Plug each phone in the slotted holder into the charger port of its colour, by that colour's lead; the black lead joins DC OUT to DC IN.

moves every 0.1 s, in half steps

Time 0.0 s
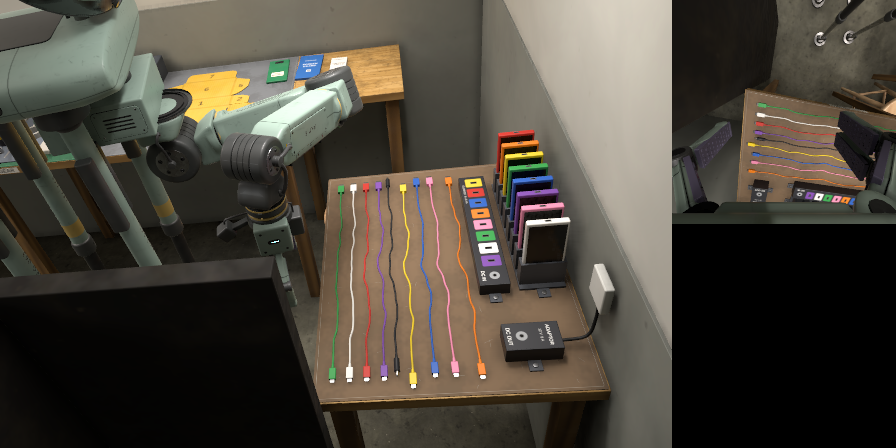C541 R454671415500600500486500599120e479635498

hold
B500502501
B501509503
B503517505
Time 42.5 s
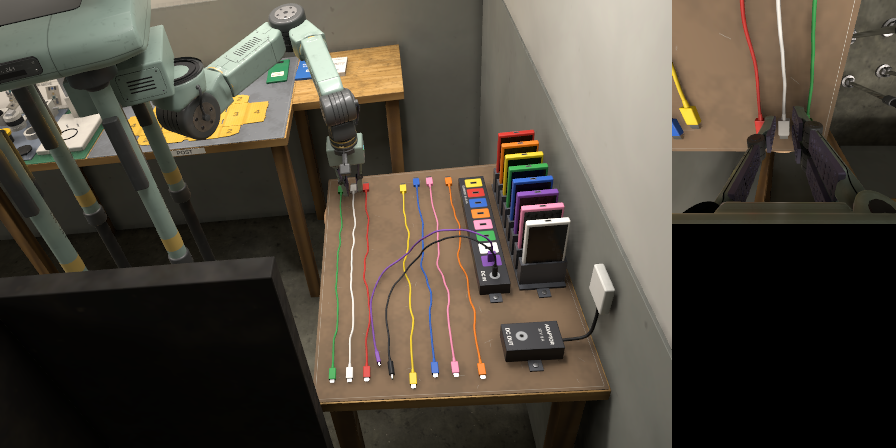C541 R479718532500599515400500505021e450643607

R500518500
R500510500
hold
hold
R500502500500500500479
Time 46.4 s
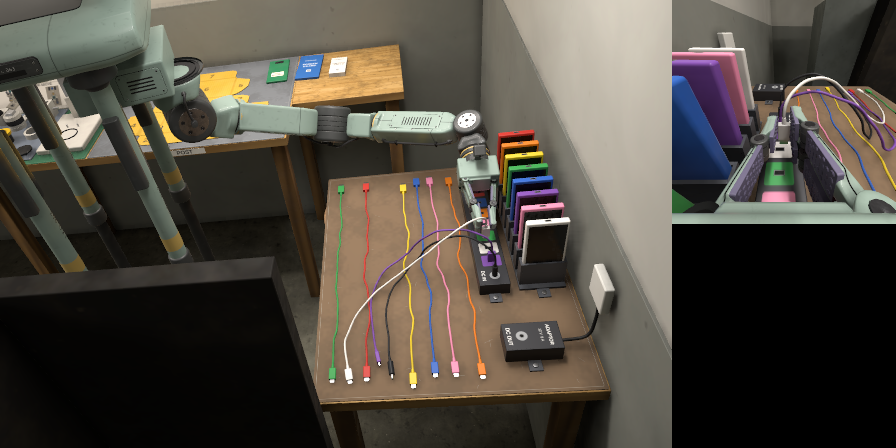C541 R548702468495525403400500505015e469693566

R511522489490498499500
R505518493
R502510498
hold
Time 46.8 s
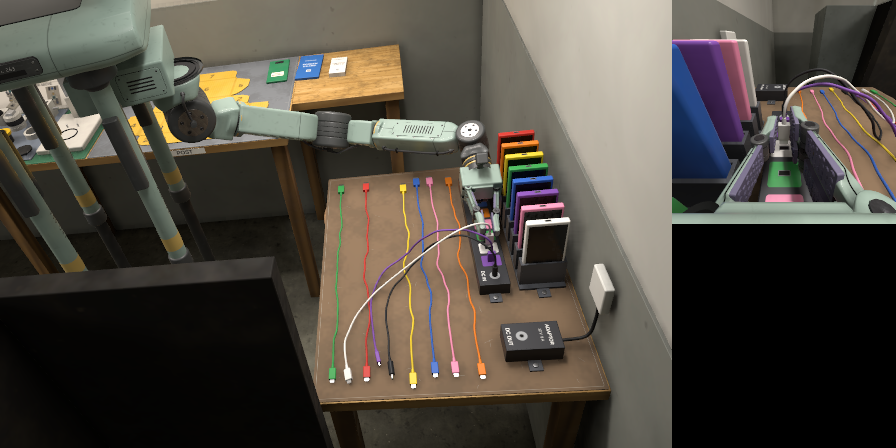C541 R549705467496522403400500505015e469695563

hold
hold
hold
hold
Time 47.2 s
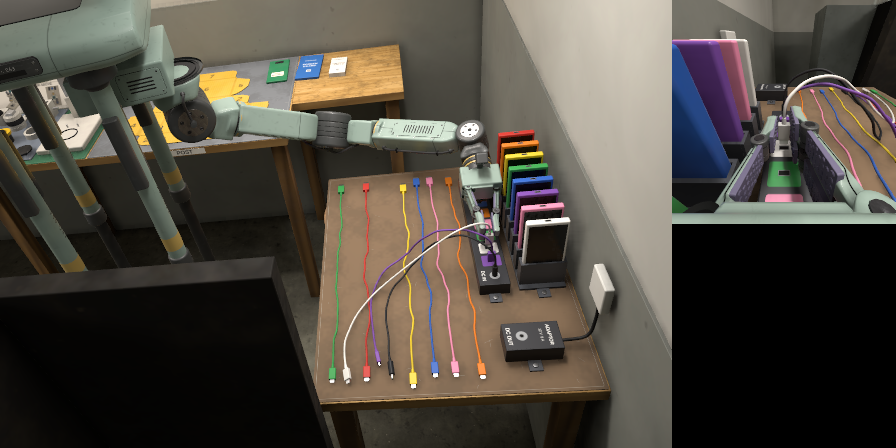C541 R549705467496523403400500505015e469695563

hold
hold
R500504500
R500508502
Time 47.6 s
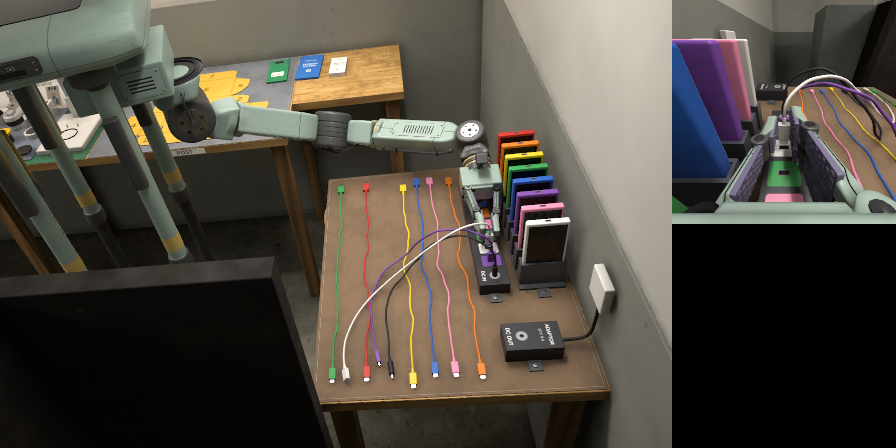C541 R549705467496523403400500505015e469695563

R500510502
R500508502
R500508500
R500508500
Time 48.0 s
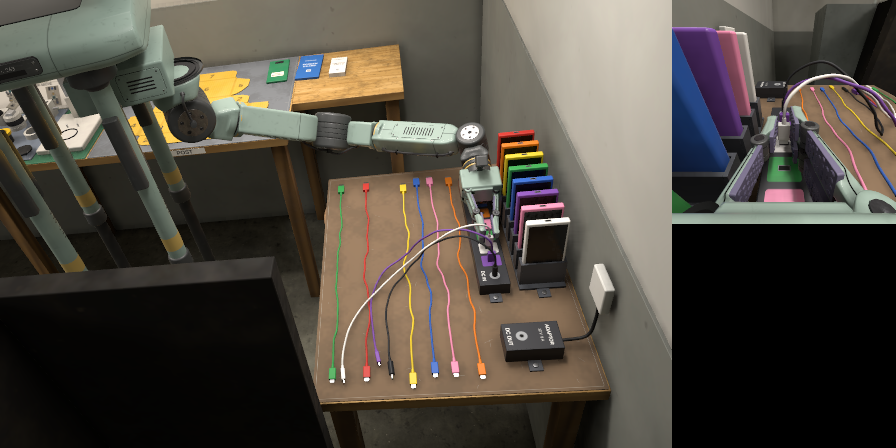C541 R549707467496523403400500505015e469696563

R500508500504500500500
R500510502508500501500
R500512502510500501500
R500516502510500501500
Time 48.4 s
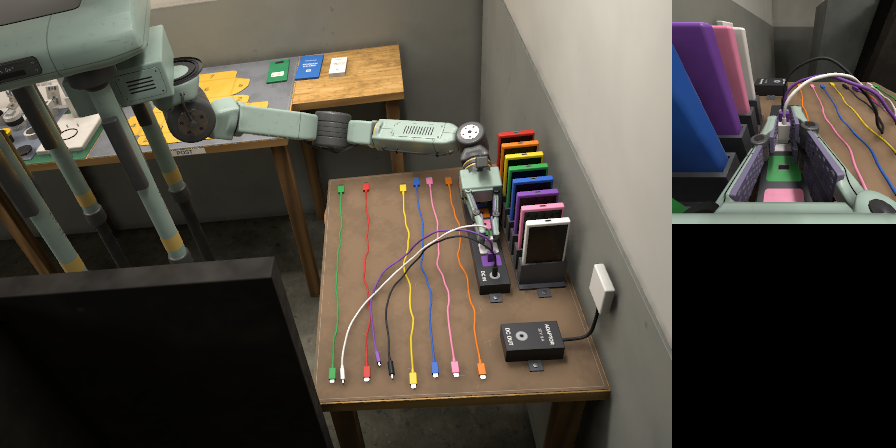C541 R549708467495526404400500505015e469695563

R500520502
R500524502506500499500
R500528502
R502530502506500501500
